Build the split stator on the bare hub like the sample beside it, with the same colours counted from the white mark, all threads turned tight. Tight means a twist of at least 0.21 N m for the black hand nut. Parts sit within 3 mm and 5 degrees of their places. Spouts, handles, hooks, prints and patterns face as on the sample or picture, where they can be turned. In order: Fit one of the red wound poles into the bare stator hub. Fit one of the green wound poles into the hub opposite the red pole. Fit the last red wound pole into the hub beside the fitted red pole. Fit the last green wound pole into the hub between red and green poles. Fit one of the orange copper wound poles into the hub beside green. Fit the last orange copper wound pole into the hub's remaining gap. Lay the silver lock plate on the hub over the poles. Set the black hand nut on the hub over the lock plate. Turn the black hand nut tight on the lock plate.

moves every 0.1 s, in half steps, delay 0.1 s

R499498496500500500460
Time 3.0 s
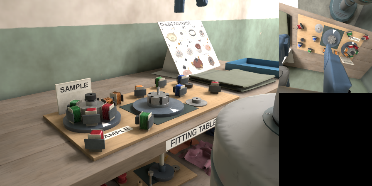C517 R529495431500600501421500438090e549393346

R506502501500498500460
R514510507500494500460
R531526518500486500463
R550544530500476500500
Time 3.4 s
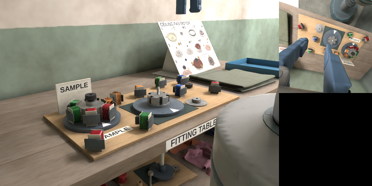C517 R532498433500600500425500434050e550394349

R571562544500468500500
R586576555500460500500
R593582559502458500500
R595584561502456500500
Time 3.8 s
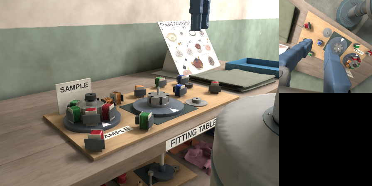C517 R549514445499600500445499416039e555401363

R586582555502460500500
R574584547502466500500
R557584535502474500500
R540584524502480498500
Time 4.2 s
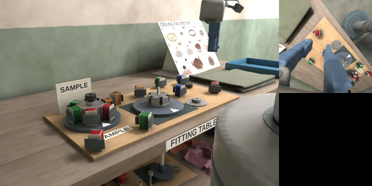C517 R565532456499600499468499405039e562413378

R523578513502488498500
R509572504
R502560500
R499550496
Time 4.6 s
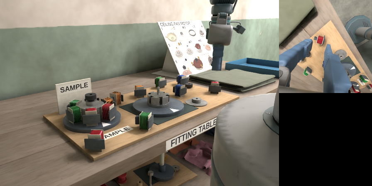C517 R568548458500600499473499404039e564421386

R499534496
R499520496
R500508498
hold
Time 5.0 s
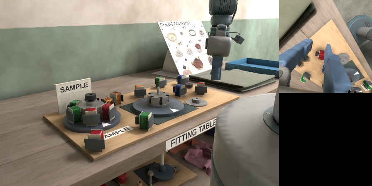C517 R568554458500600500473500404039e564424388

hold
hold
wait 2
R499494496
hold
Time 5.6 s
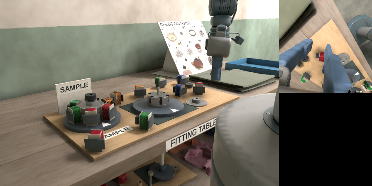C517 R568554458500600500473500404039e564424388

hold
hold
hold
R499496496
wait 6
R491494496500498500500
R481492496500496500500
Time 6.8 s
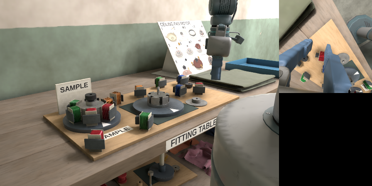C517 R568553458500600500473500404039e563423388

R462492494500494500500
R447496493500492500500
R445498492500492500500
R453500492500494500500
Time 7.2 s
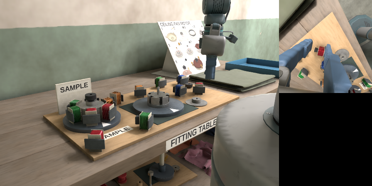C517 R559553457500600500478500402039e558423387

R470502494500496500500
R483504496
hold
hold
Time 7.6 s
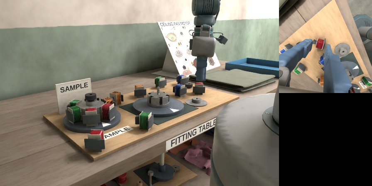C517 R553554456500600499480500402039e556423387

hold
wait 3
R497502497502498500500
R497510497
R497516497
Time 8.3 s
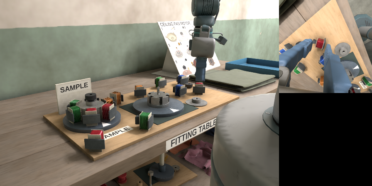C517 R553554456500600500481500402039e556423388

R500520498
R500520498
R500518498
R499512496
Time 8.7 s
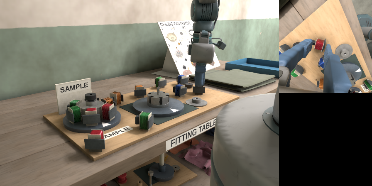C517 R553559456500600500481500402039e555426390

R499506496
R500502500
hold
hold
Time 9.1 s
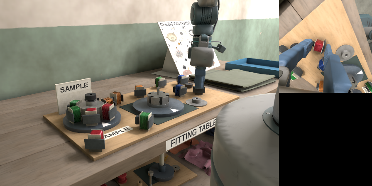C517 R553561456500600500481500402039e555427391

R500496498
R500496498500500500481
hold
hold
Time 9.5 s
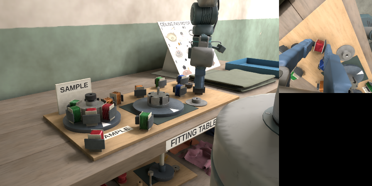C517 R553561457500600500481500402039e555427391

hold
hold
hold
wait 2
R499486496
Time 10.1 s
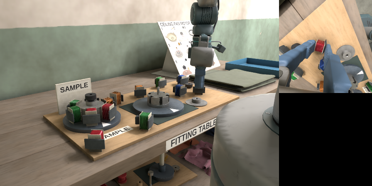C517 R553561457500600500481500402031e555427391

R499472496
R499448496500498500500
R496430491500492500500
R487428478500478500500
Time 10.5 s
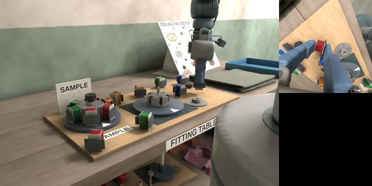C517 R552552456500600500484500401031e555422386

R475442462500460500500
R465466442500440500500
R456484430500426500500
R450494423498418500500
